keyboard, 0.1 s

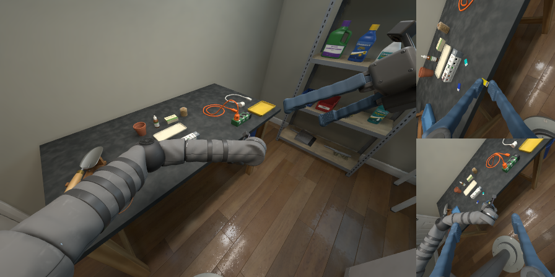R 237 181 302, -46 73 50, 89 41 22, 124. L 56 536 496, -38 71 59, 68 64 -34, 13. Camera 1435, 0 65 76, 100 0 0

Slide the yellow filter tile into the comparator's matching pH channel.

L> d1 f3 s1 i2 e2 j3
